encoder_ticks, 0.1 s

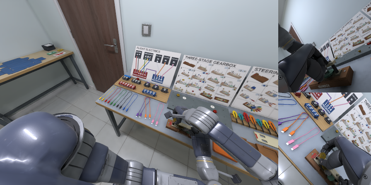R joints 32 61 -81 116 35 -89 54, 441 -41 82, 0 0 -100, 95 30 0, 17, tips 14 30 125, 24 63 125, 6 62 125, -10 43 56, -22 41 51. L joints -73 31 -1 60 -94 -93 90, 432 -150 71, 80 26 -54, -50 -18 -84, 0, tips 21 -44 80, 17 -48 124, 6 -43 74, -10 -40 66, -22 -38 60. Torso joints 509. Base. Camera 105 34 573, 64 31 -70, 43 -90 0
2412,2741,1132,3363,2448,1035,2666,17,14,30,125,24,63,125,6,62,125,-10,43,56,-22,41,51,1216,2402,2038,2727,976,995,3068,0,21,-44,80,17,-48,124,6,-43,74,-10,-40,66,-22,-38,60,509,0,0,2048

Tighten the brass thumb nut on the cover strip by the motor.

2327,2742,1140,3342,2374,900,2862,3,16,42,121,23,58,124,6,58,124,-10,43,56,-21,41,51,1217,2399,2039,2720,982,995,3072,0,21,-44,81,20,-34,118,6,-43,75,-10,-41,66,-22,-39,61,509,0,0,2048
